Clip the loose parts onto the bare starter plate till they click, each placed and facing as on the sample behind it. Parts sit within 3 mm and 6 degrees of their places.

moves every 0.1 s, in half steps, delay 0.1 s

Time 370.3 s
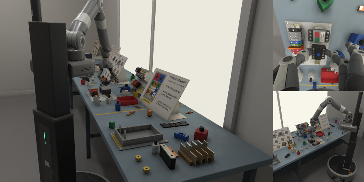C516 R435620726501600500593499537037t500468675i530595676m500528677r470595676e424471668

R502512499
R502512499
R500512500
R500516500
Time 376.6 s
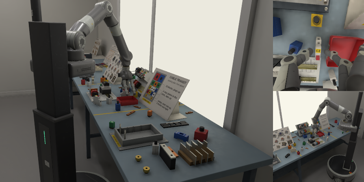C516 R478632702500600500539500408035t500470676i530625657m500529678r470622659e439478668

hold
hold
Rt500508500m500492500r500502498
R500500500t500512500m500488500
Rt500512500m500488500
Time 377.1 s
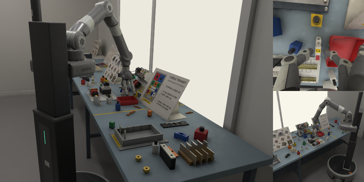C516 R478632702500600500539500408020t500477676i530625657m500520678r470622660e439478668

Rt500504499i500499501m500494498
Rt500515494i500496503m500478490r500500499
Rt500527487i500493506m500460478r500497502
Rt500535481i500493506m500451468r500494505
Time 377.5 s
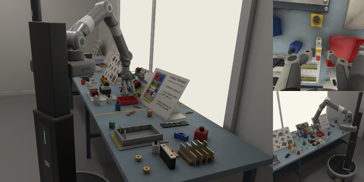C516 R478632702500600500539500408011t500481675i530621660m500516677r470618663e439478668

Ri500492506r500494504
Ri500492506r500496503
Ri500492506r500496503
Ri500492505r500494504
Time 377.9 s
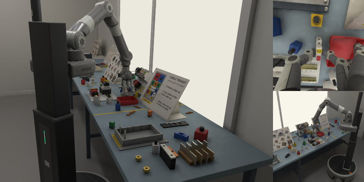C516 R478632702500600500539500408010t500482675i530612667m500516677r470611668e439478668

Ri500492505r500497502
hold
R500490500i500493504r500498501
R500472500
